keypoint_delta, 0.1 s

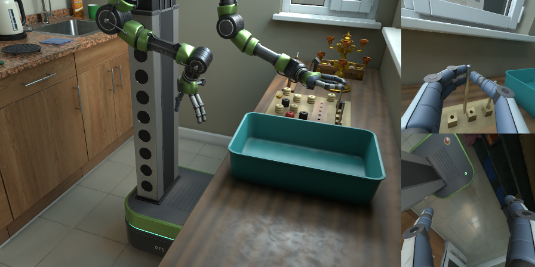R -30 573 1266, 4 100 -2, 68 -4 -73, 126, tips 0 -75 146, 12 74 147, -12 74 147. L 550 449 1287, 79 1 -61, -61 1 -79, 3, tips 0 10 145, 12 -10 147, -12 -10 146. Base. Camera 1376, 1 46 89, 100 -3 0

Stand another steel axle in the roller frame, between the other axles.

R500500500500500500500500500 L487493559512500515505500509t500490496i500508497m500507497 B500500500
